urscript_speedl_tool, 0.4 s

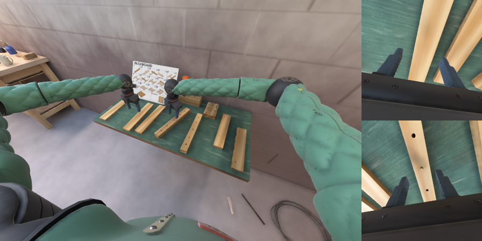R -48 561 602, -1 100 -1, 77 0 -64, 54. L -330 558 658, 1 100 0, 92 0 -38, 73. Base. Head 11 45. Camera 648, 0 72 70, 100 0 0

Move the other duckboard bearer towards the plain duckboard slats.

speedl(in_tool([0.001, 0.000, 0.125, 0.00, 0.00, 0.00]), a=5) # right
rq_move(129) # right
speedl(in_tool([0.001, 0.000, 0.001, 0.00, 0.00, 0.00]), a=5) # left
rq_move(86) # left
set_base([0.000, 0.000, 0.000])
set_head([0.00, 0.00])
